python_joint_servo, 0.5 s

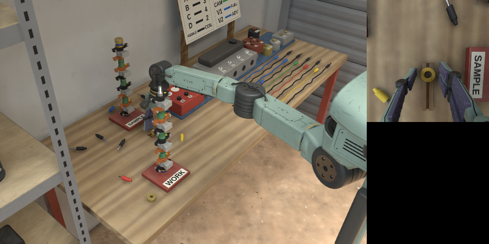R joints 13 86 -87 34 -83 85 -81, 927 96 750, -2 21 -98, 98 19 2, 46. Torso joints 613. Base. Camera -54 735 1674, 62 -50 -61, -63 -78 0
arm.servo_j([0.232, 1.498, -1.526, 0.591, -1.445, 1.486, -1.414])
arm.gripper.move(0.046)
torso.move(0.613)
base.move(0.000, 0.000, 0.000)

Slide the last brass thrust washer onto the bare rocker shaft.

arm.servo_j([0.232, 1.494, -1.527, 0.592, -1.446, 1.480, -1.414])
arm.gripper.move(0.027)
